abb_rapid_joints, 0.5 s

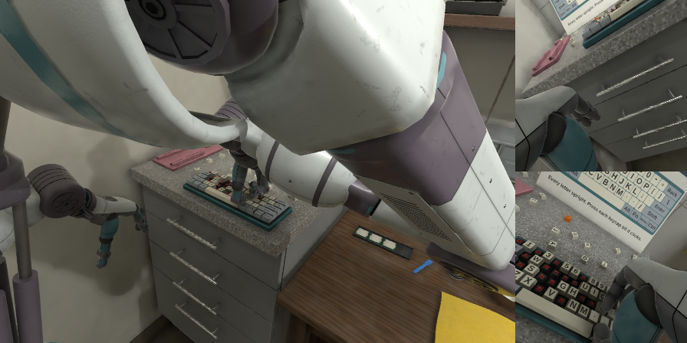R joints 46 41 -70 133 20 -104 92, 443 -82 905, -12 4 -99, 94 -32 -13, 9, tips 24 37 133, 26 79 135, 9 54 92. L joints -30 19 -9 137 -5 -60 22, 292 200 783, 2 2 -100, -100 1 -2, 119, tips 22 14 152, 30 -130 154, 6 -130 154. Torso joints 560. Base. Camera -162 -305 1332, 84 28 -47, 35 -93 7
T_ROB_R: MoveAbsJ [46.4,41.4,-70.2,132.6,19.9,-103.7,92.2], vmax, fine, tool0;
T_ROB_R: g_MoveTo 8.7;
T_ROB_R: Set_thumb [24.2,37.4,133.2];
T_ROB_R: Set_index [26.2,78.8,134.6];
T_ROB_R: Set_middle [8.8,54.1,91.9];
T_ROB_L: MoveAbsJ [-30.1,18.9,-8.6,137.2,-5.3,-59.9,21.6], vmax, fine, tool0;
T_ROB_L: g_MoveTo 119.0;
T_ROB_L: Set_thumb [21.5,13.8,151.9];
T_ROB_L: Set_index [29.9,-129.6,153.6];
T_ROB_L: Set_middle [5.8,-130.1,154.5];
Set_torso [560.4];
Set_base [0.0,0.0,0.0];

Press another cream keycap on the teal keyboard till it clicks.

T_ROB_R: MoveAbsJ [46.7,41.5,-71.3,132.0,19.7,-102.9,92.7], vmax, fine, tool0;
T_ROB_R: Set_thumb [24.1,37.6,133.2];
T_ROB_R: Set_index [25.6,79.5,137.0];
T_ROB_R: Set_middle [8.8,54.2,92.1];
T_ROB_L: MoveAbsJ [-29.9,19.0,-8.6,137.3,-5.3,-60.0,21.6], vmax, fine, tool0;
T_ROB_L: Set_thumb [21.4,13.5,151.9];
Set_torso [559.2];
